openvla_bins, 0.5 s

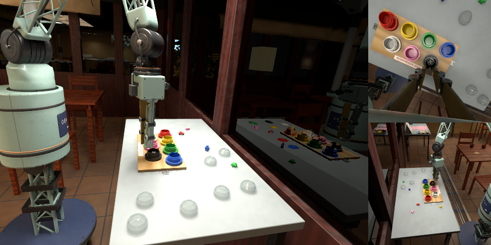R -140 65 759, -6 95 29, 50 28 -82, 28. Base. Camera 385, 7 -95 -31

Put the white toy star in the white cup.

121 98 212 128 128 128 36 128 128 128
